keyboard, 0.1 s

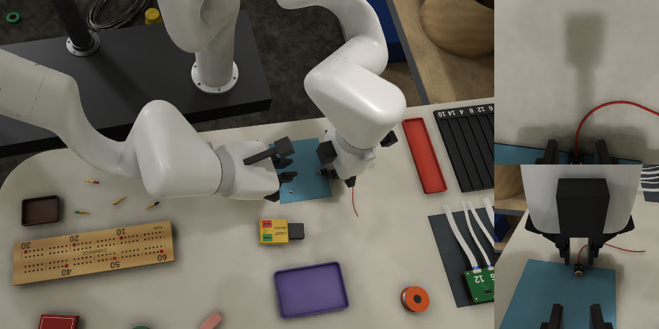R 110 720 261, 78 58 24, 30 0 -95, 20. L 230 778 295, 0 100 0, 30 0 -95, 27. Camera 814, 6 93 35, 100 -6 0

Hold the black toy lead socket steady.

L> f2
